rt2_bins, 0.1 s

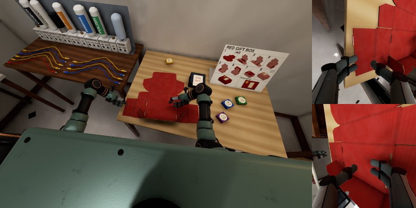R 481 -72 70, 0 61 -79, 6 -79 -61, 30, tips 0 -24 145, 12 23 147, -12 23 147. L 443 293 54, 0 -50 -86, -5 -86 50, 30, tips 0 24 145, 12 -23 146, -12 -23 147. Base. Camera 116 9 738, 46 5 -89, 12 -99 0

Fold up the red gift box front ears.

0 128 128 118 127 130 126 194 128 128 128 128 128 128 128 128 128 128 128 128 127 130 128 194 128 128 128 128 128 128 128 128 128 128 128 128
